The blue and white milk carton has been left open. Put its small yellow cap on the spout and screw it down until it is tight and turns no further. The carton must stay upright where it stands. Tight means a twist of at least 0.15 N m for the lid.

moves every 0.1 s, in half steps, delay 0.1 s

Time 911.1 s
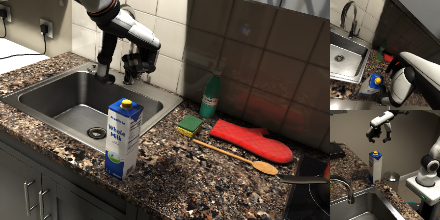C531 R488586423501600501572499570030t523531657i523602658m509562605r486558592l470556583e391550333

R470492470r500499501l500499501
R474498476
R484500484
hold
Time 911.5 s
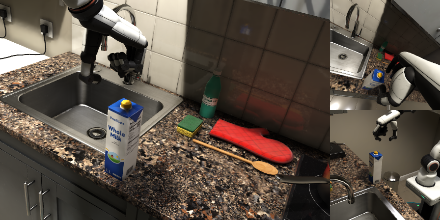C531 R481585417501600501572499570030t523531656i523602658m509562605r486557594l469555585e384553328

hold
hold
R500500500
hold
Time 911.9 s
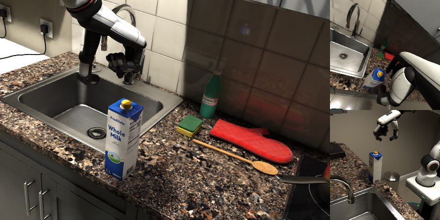C531 R481585417500600500572500570030t523531656i523602658m509562605r486557594l469555585e384553328

R501500502t501503498i501497498
R510504508t500502500i500498500
R520510515t501507498i501493498m500500497r500500497l501501497
R530518523t500499500i500499499m500500501r500500501l501500500
